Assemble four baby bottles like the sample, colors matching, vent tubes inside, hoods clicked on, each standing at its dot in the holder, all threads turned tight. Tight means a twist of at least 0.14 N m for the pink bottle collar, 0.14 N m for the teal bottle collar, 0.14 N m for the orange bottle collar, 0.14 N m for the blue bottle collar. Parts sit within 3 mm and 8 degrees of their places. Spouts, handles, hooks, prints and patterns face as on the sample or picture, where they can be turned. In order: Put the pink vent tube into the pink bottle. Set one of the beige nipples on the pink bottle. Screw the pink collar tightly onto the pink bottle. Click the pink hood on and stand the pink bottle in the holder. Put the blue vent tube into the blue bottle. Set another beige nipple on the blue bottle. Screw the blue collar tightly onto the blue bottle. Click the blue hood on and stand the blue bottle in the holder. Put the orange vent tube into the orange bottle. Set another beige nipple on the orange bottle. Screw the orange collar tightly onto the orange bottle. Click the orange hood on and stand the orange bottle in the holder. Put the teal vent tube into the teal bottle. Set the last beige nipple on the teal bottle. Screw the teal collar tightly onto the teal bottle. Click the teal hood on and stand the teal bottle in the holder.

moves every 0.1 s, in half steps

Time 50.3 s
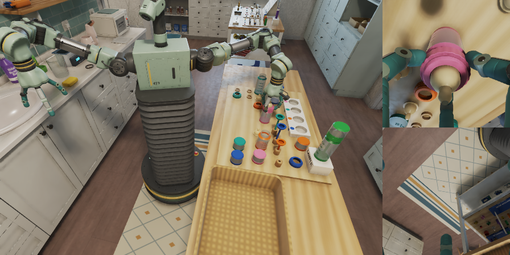C543 R353621416500600500599500511142t500418647i571541647m429541647e329574480 L603669470500600499434500425050t500532645i529483645m471484645e599603540

L500520503501610501500
L501520504501604501500
L501520504501588501500
L500520503500576500500
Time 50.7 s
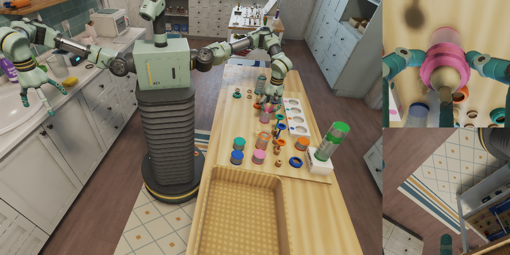C543 R353621416500600500599500511142t500418647i571541647m429541647e329574480 L603669470500600500404500471050t500532645i529483645m471484645e599601539

L500520503500568500500
L500520503501564501500e501500496
L501520501501564501500
L501520501501556501500
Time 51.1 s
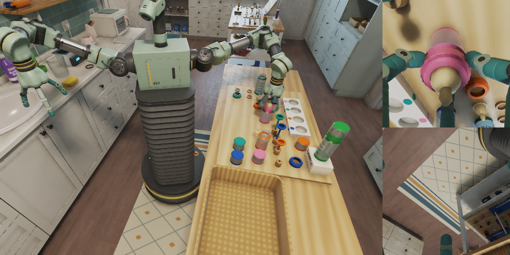C543 R353621416500600500599500511142t500418647i571541647m429541647e329574480 L603669470500600500400500506050t500532645i528482645m469485645e599600539

L501520504501546501500
L501504501500490500500
hold
hold
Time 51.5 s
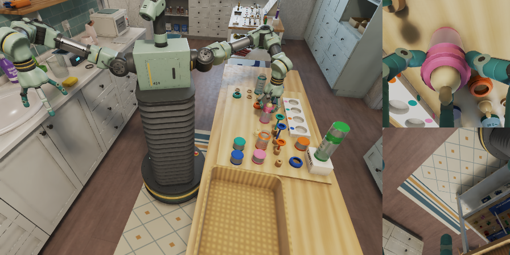C543 R354621416500600500599500511142t500418647i571541647m429541647e329574480 L603669470500600500400500507050t500532645i529483645m470484645e599599539

L501506501t500472488i464520479m536521479
hold
hold
hold
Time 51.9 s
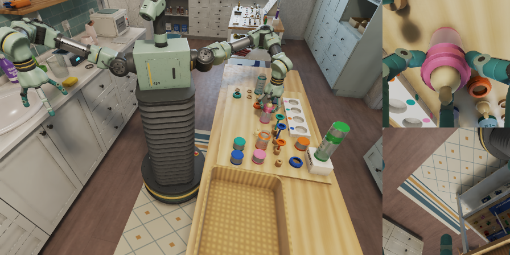C543 R354621416500600500599500511142t500418647i571541647m429541647e329574480 L604669470500600500400500506050t500532645i528483645m470484645e599599539

Le501510501
Le503522506
Li463520479m536522479e506540506
Le507552504
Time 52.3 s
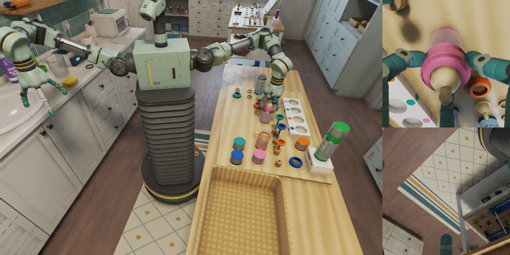C543 R354621416500600500599500511142t500418647i571541647m429541647e329574480 L604669470500600500400500506050t500532645i528482645m470485645e599602540

Le506550506
Le506552503
Le504548501
Le504550501
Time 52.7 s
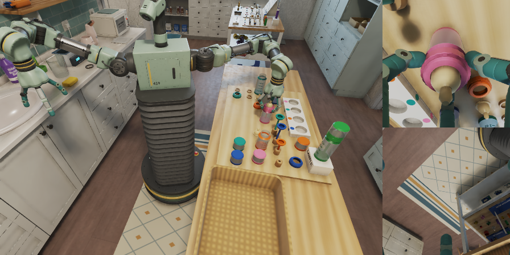C543 R354621416500600500599500511142t500418647i571541647m429541647e329574480 L604669470500600499400500506050t500532645i528482645m469485645e600610540

Le504548499
Le506546497
Re499498501 Le501546496
Le501546493
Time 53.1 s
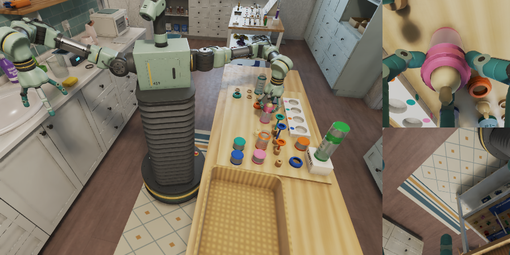C543 R354621416500600500599500511142t500418647i571541647m429541647e329574480 L604669470500600500400500506050t500532645i528482645m469485645e600618540

Le500546497
Le500546494
Li463520479m536522479e500542492
Le500542489
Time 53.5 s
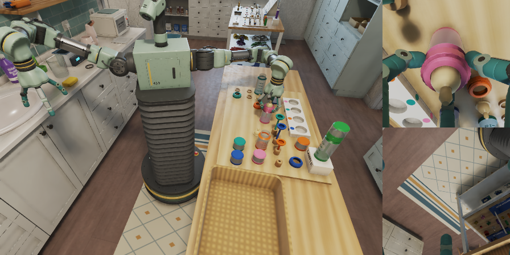C543 R354621416500600500599500511142t500418647i571541647m429541647e329574480 L604669470500600500400500506050t500532645i527482645m469485645e601625539

hold
hold
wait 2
L500504503t500479492i471516486m529517486
Lt500493498i489506497m511506497
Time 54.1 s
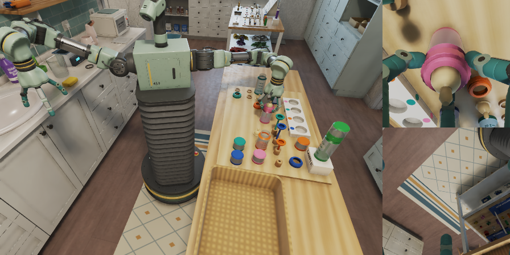C543 R354621416500600500599500511142t500418647i571541647m429541647e329574480 L604669470500600500400500506051t500533645i527481646m468485646e601628538

Lt500501500i501500500m500500501
L500500503t500502500i502499500m499499500
L500488503t500503500i502498500m498499500
L499470501t500503500i503498500m497498500e503472500
L497444497t500508501i508497500m495495500e507456487
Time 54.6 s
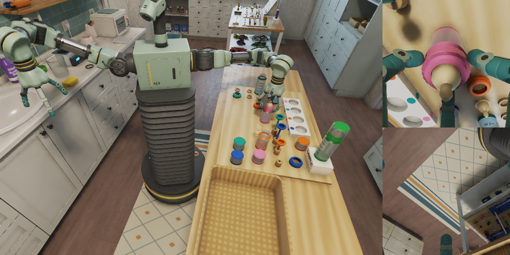C543 R354621416500600500599500511142t500418647i571541647m429541647e329574480 L604668470500600500400500506057t500536645i530480646m466484646e601627538

L493424487500498500500e512448480
L485416462500494500500i506499500e520456444
L474418433500488500500i503500501
L461446403501476501500
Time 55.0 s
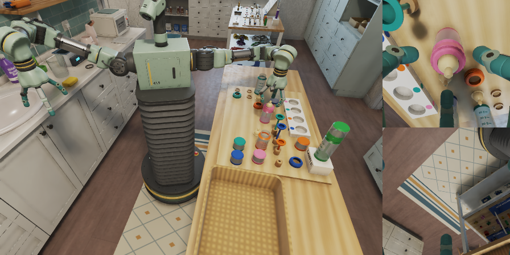C543 R354621416500600500599500511142t500418647i571541647m429541647e329574480 L603656467500600500400500504070t500543646i537478646m462479646e604620531

L454476385501462501500t500501501m500499501
L450504375500452500500
L449516371500448500500t500501500m500499500
L449524371500448500500
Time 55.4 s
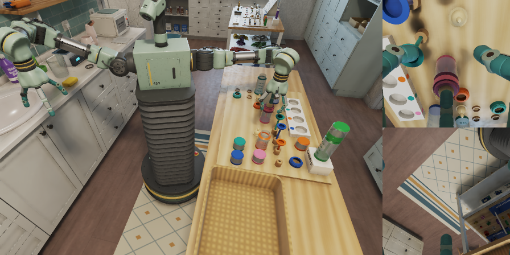C543 R354621415500600500599500511142t500418647i571541647m429541647e329574480 L596651448500600500401500483072t500544647i538478647m462478647e607616510

L449526371500448500500
L449526371499448499500
L448526372497448500500
L449532374497448500500
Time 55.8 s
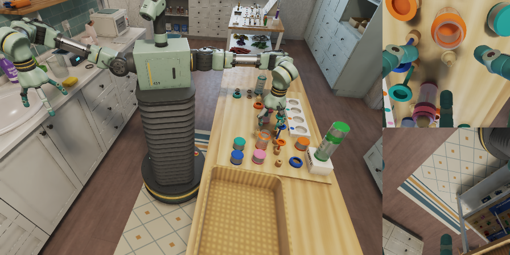C543 R354621415500600500599500511142t500418647i571541647m429541647e329574480 L586656423500600501412500452072t500544646i538478647m462478646e606614488

L450542378497448500500
L456562389499456499500
L463580408499466499500
L475588438500478500500
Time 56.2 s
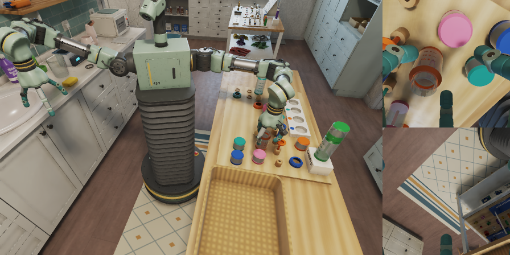C543 R354621415500600500599500511142t500418647i571541647m429541647e329574480 L580662406500600501426501432072t500544646i538478647m462478646e600618470

L486582466
L496556487497496500500
L499530499
hold
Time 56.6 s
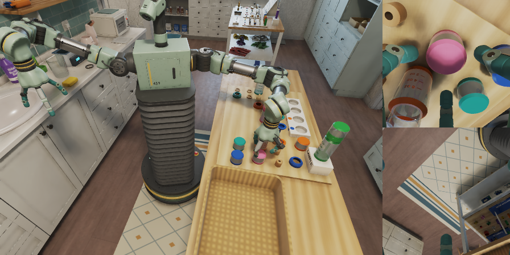C543 R354621415500600500599500511142t500418647i571541647m429541647e329574480 L577675399500600500431500427072t500544646i538478647m462478646e598623466

hold
hold
L499522501t500497500i495503499m504502500
L499540501t500487498i483510496m517509497
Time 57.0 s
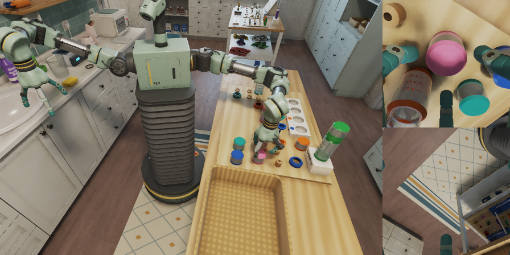C543 R354621415500600500599500511142t500418647i571541647m429541647e329574480 L577675399500600500431500428071t500544646i538478647m462478646e598623466

L500554503t500494499i493504498m507504499
L501552501t500501501i503499501m498499501
L501538501i509495502
Lt500505501i508495502m493496501
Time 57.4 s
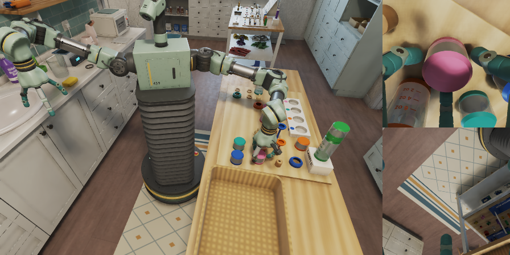C543 R354621415500600500599500511142t500418647i571541647m429541647e329574480 L577684399500600500431500428065t500541647i535480646m465480647e598627466

Li503498501m497498500
Li501499500
hold
L500500503
Lt500491500i493504500m507504500
Lt500488500i490506500m510506500
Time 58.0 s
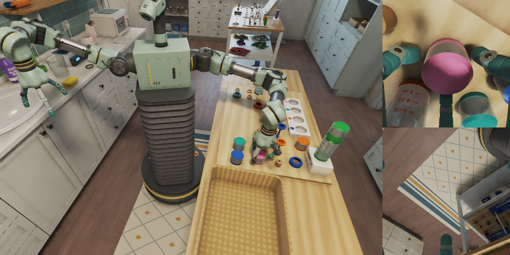C543 R354621415500600500599500511142t500418647i571541647m429541647e329574480 L577684399500600500431500428062t500538647i534480647m466480647e598627467

Lt500488500i490506500m510506500
Lt500498499i497502499m503502499
Lt500493498i491505497m510506497
Lt500487495i483510493m517510493
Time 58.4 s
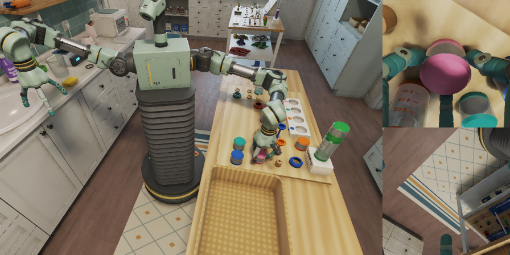C543 R354621415500600500599500511142t500418647i571541647m429541647e329574480 L577684400500600500431500428053t500534647i530483646m470483647e598627467

Lt500483494i479512491m521512491
Li480511492
L499486501
L499458501t500485495m519511493
L500424503500494500500
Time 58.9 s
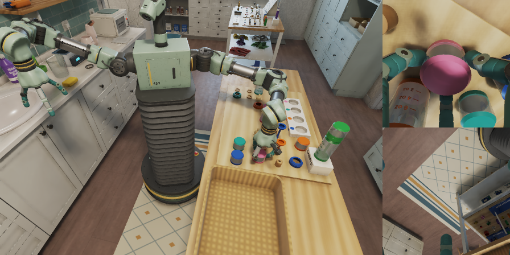C543 R354621415500600500599500511142t500418647i571541647m429541647e329574480 L577683399500600500431500428050t500532646i529483646m471483646e598626466

L501396507500484500500
L507382518500476500500
L514380537500472500500
L523392561500472500500
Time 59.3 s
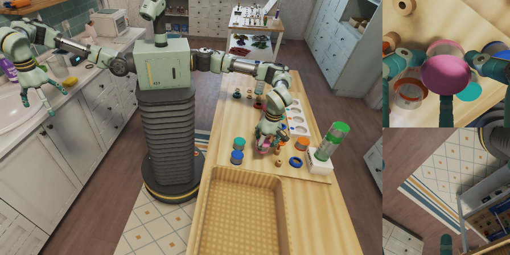C543 R354621415500600500599500511142t500418647i571541647m429541647e329574480 L578667401500600500438500422050t500532646i529483646m471483646e599618468

L532412587500472500500
L539436605501472501500
L543456618501472501500
L545470624501472501500
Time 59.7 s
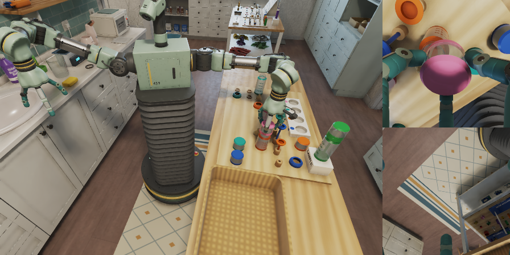C543 R354621416500600500599500511142t500418647i571541647m429541647e329574480 L584651417500600500453500412050t500532646i529483646m471483646e604613481

L547478625500472500500
L548480626500472500500
L548480626500472500500
L548480626501472501500
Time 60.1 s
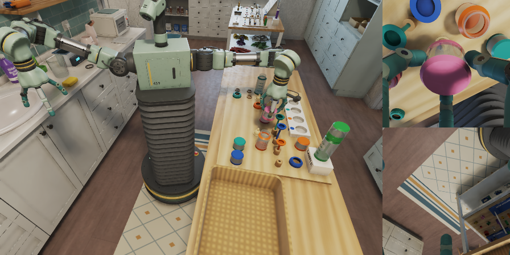C543 R354621416500600500599500511142t500418647i571541647m429541647e329574480 L591648435500600499465499406050t500532646i529483646m471483646e607614501

L545480626503472500500
L545484626503472500500
Re501498501 L545488624501472499500e485506619
L540500612500474500500e478498614
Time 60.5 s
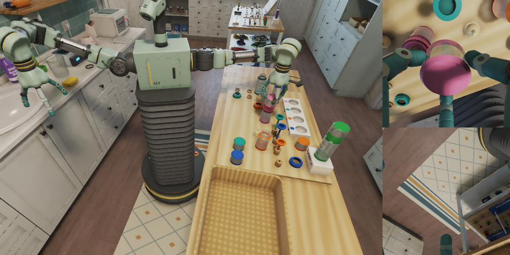C543 R354621415500600500599500511142t500418647i571541647m429541647e329574480 L599644458500600500483500401050t500532646i529483646m471483646e606616521

L533514591500478500500e476494599
L521520561500484500500e481496569
L511518531
hold
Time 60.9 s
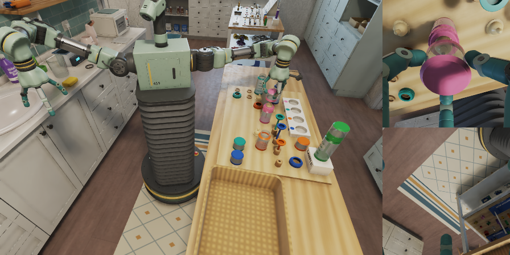C543 R354621416500600500599500511142t500418647i571541647m429541647e329574480 L603646470500600499493499400050t500532646i529483646m471483646e603616534

hold
hold
hold
L501518501
L503536500e497504508
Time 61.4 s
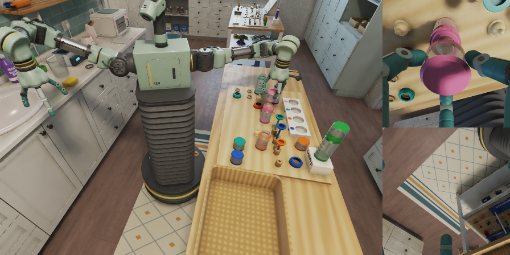C543 R354621416500600500599500511142t500418647i571541647m429541647e329574480 L604647470500600500494500400050t500532646i529483646m471483646e602616535

L501552501e496506513
L501556501
L500550503500500500500
L500540503
